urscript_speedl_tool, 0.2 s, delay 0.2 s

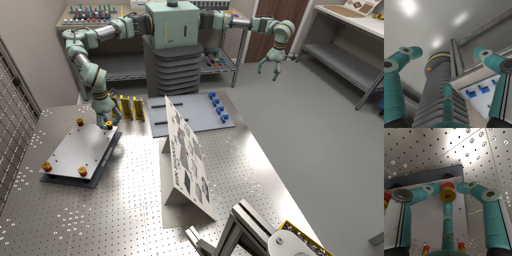R -342 676 720, 0 100 1, 67 1 -74, 34, tips 0 -25 146, 22 12 146, -22 12 146. L 483 588 1099, 1 100 0, 18 0 -98, 94, tips 0 55 146, 47 -27 147, -47 -27 147. Base. Camera 767, 4 69 72, 100 -6 0

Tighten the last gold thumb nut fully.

speedl(in_tool([0.001, 0.002, 0.001, 0.02, -0.01, -2.06]), a=5) # right
rq_move(190) # right
set_thumb([0.000, 0.000, 0.000]) # right
set_index([0.000, 0.000, 0.000]) # right
set_middle([0.000, 0.000, 0.000]) # right
speedl(in_tool([0.000, 0.000, 0.000, 0.00, 0.00, 0.00]), a=5) # left
rq_move(88) # left
set_thumb([0.000, 0.000, 0.000]) # left
set_index([0.000, 0.000, 0.000]) # left
set_middle([0.000, 0.000, 0.000]) # left
set_base([0.000, 0.000, 0.00])
